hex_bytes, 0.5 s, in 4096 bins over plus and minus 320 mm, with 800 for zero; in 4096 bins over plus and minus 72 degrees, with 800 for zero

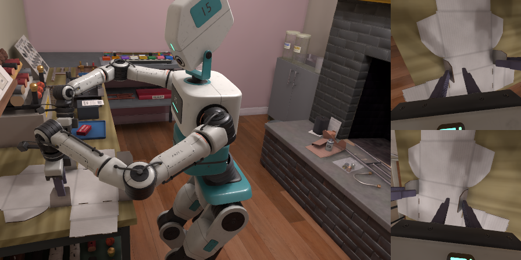R -454 672 1078, 7 95 -30, -23 31 92, 40. L -410 671 896, -8 95 30, -23 -31 92, 40. Base. Camera 1559, 3 43 90, 100 -7 0

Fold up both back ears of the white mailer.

7FE7688FC7A97FB7FFB0F7FB8988FB8577F9800AF4800800800
